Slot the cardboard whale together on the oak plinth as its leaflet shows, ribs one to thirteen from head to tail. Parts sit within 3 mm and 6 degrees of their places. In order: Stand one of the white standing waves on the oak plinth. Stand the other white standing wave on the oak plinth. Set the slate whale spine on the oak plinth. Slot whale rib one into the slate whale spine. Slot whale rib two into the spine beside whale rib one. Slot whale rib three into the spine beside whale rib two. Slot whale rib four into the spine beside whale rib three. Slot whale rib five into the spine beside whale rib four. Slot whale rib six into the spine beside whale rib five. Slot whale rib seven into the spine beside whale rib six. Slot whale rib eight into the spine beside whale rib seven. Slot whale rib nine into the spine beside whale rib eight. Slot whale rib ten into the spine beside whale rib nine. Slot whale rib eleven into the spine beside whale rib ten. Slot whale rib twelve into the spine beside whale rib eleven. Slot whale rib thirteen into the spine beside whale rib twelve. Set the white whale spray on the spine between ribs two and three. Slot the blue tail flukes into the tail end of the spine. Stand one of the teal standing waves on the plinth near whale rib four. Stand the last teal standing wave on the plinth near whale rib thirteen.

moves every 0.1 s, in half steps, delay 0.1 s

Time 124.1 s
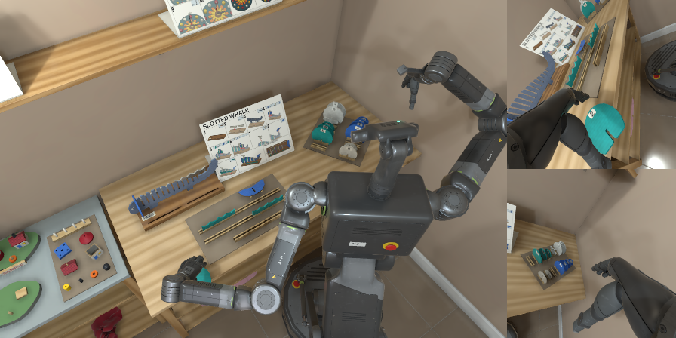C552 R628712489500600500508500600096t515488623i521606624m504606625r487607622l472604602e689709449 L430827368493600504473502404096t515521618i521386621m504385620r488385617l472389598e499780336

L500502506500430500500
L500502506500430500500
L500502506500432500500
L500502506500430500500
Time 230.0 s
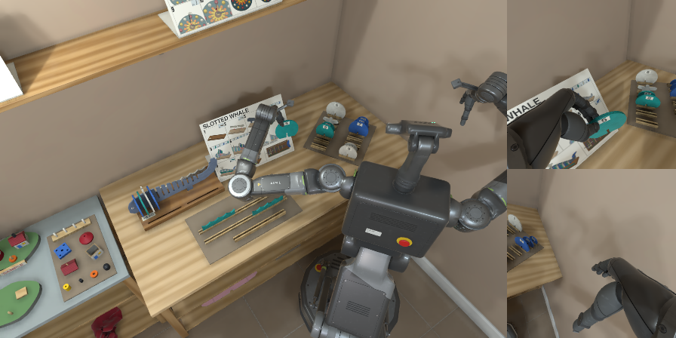C552 R680727482500600500537500593096t515488623i521606624m504606625r487607622l472604602e728724427 L515779526539591511525501403001t515462625i524446626m507446626r490458556l478458551e478771431

L377486431498450501500e513526433
L379484431498450501500e514520441
L377484431499450503500e513514446
L380482433499450503500e512508453
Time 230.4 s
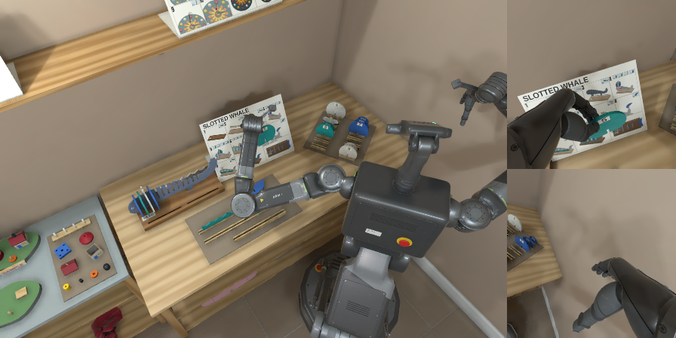C552 R680727482500600500537500593096t515488623i521606624m504606625r487607622l472604602e728724427 L490776513533592523556501417001t515462625i524446626m507446626r490457556l478458551e480777417

L378484433499450503500e510504460
L378484433499450503500
L381484434499450503500
L381482434498448501500
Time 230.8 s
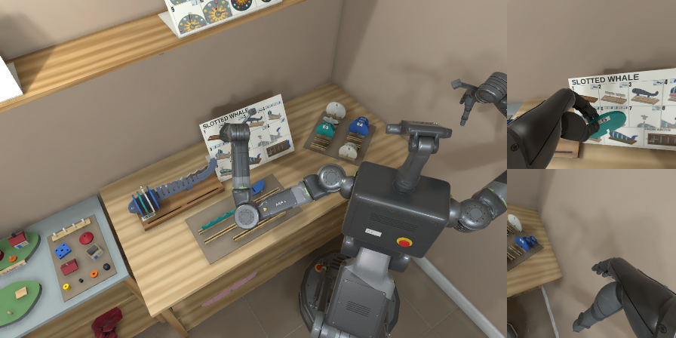C552 R680727482500600500537500593096t515488623i521606624m504606625r487607622l472604602e728724427 L462773498521592534583502444001t515462625i524446626m507446626r490457556l478458551e483778407

L381482434498448501500e499482485
L379482437499450503500e497484493
L379482437497450503500e493476498
L379482437497450503500e492474501
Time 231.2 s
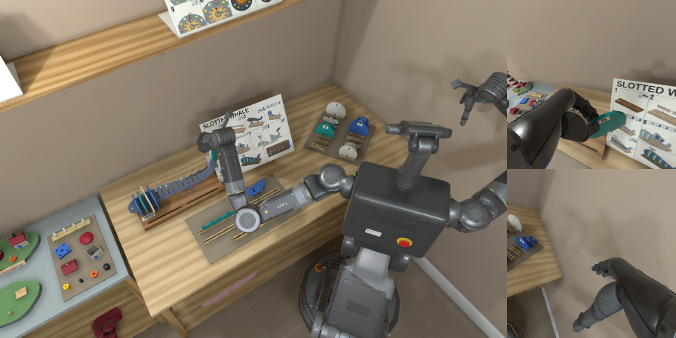C552 R680727481500600500537500593096t515488623i521606624m504606625r487607622l472604602e728724427 L438770485508592538597501475001t515462625i524446626m507446626r490457556l478458551e482775404

L382482438499450503500
L379482437499448503500
L380482439499448503500
L380484439497448503500
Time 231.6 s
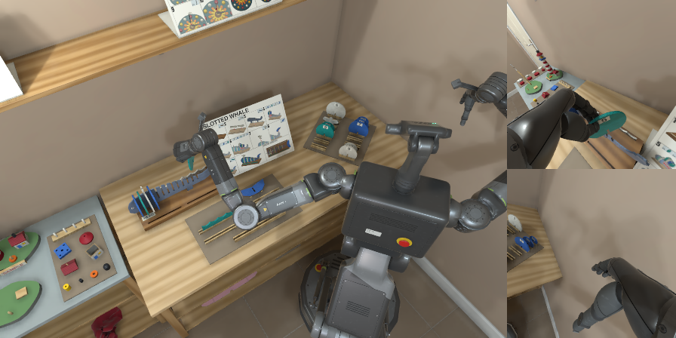C552 R680727481500600500537500593096t515488623i521606624m504606625r487607622l472604602e728724427 L414767473495592538600501509001t515462625i524446626m507446626r490457556l478458551e480768407

L380486439497448503500
L383490440497450503500
L397504450499456503500
L418522461499464503500
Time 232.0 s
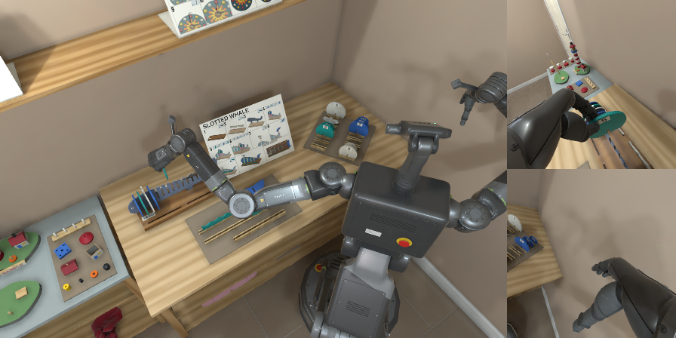C552 R680727482500600500537500593096t515488623i521606624m504606625r487607622l472604602e728724427 L392765461484593534592502539001t515462625i524446626m507446626r490457556l478458551e477761412

L453542477497478503500
L482550492
L498546501
L503530503
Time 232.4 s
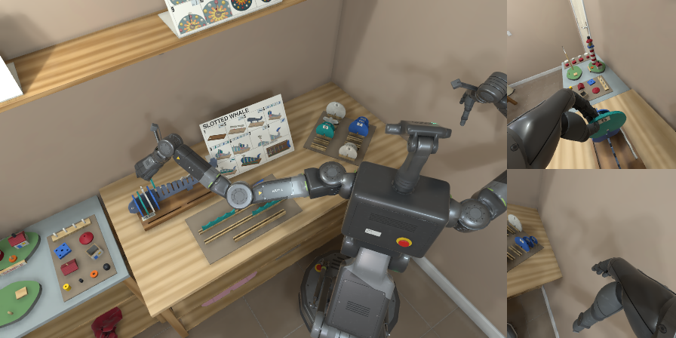C552 R680727482500600500537500593096t515488623i521606624m504606625r487607622l472604602e728724427 L380774455478593530584503553001t515462625i524446626m507446626r490457556l478458551e476761417

L503512503
L503502503
hold
hold
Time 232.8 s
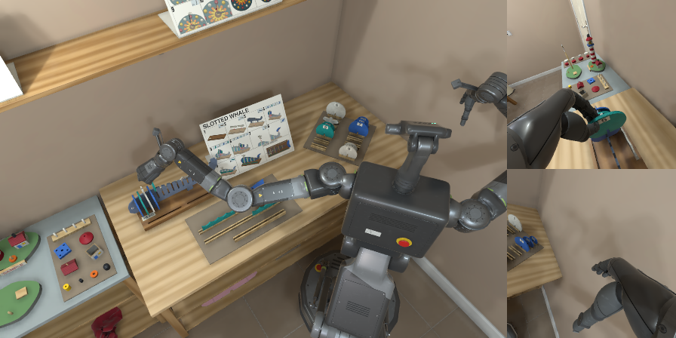C552 R680727482500600500537500593096t515488623i521606624m504606625r487607622l472604602e728724427 L381777456477593530585503553001t515462625i524446626m507446626r490457556l478458551e477762417

hold
hold
hold
L503496503
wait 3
L507502495500502496500
L509508490500504494500
L508518488
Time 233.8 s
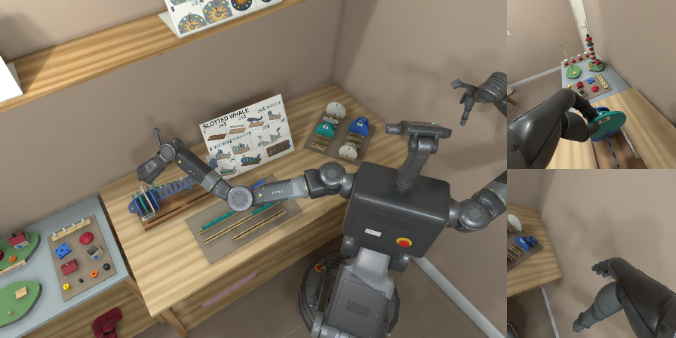C552 R680727482500600500537500593096t515488623i521606624m504606625r487607622l472604602e728724427 L381778455479593530585502553001t515462625i524446626m507446626r490457556l478458551e477762416

L505522496499502498500
L504516500
hold
hold
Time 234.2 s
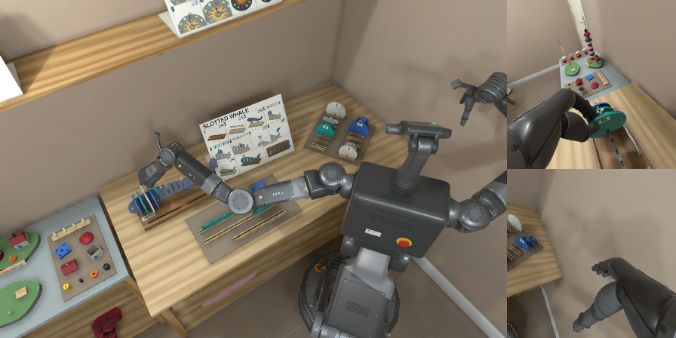C552 R680727481500600500537500593096t515488623i521606624m504606625r487607622l472604602e728724427 L382782454481594530586501552001t515462625i524446626m507446626r490457556l478458551e477764415

hold
L503522501
L503546501
L503562501
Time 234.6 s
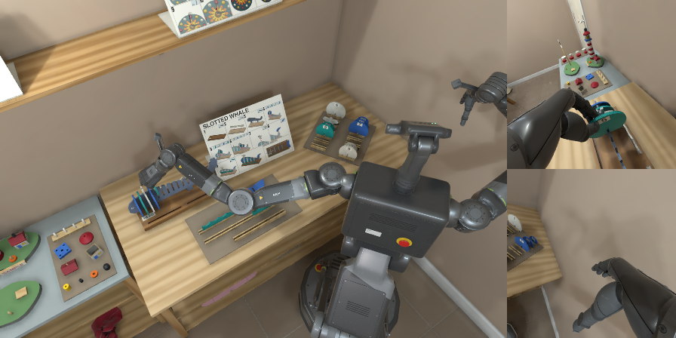C552 R680727482500600500537500593096t515488623i521606624m504606625r487607622l472604602e728724427 L382786454481594530586501552001t515462625i524446626m507446626r490457556l478458551e478766415

L503562501
L504560500
L504558500
L504542500i499508497
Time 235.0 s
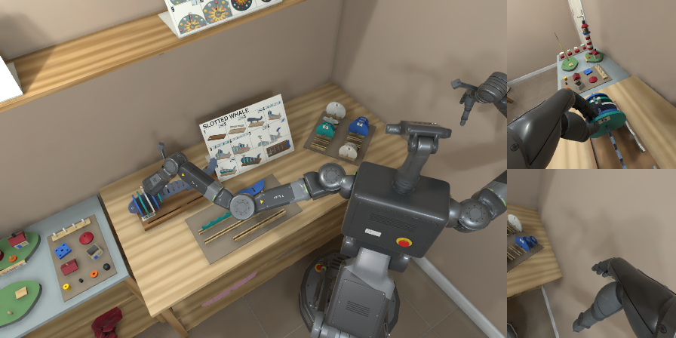C552 R680727482500600500537500593096t515488623i521606624m504606625r487607622l472604602e728724427 L382797454481594530586501552001t515462625i524446626m507446626r490457556l478458551e479771414

L503526501
hold
L503502501
hold
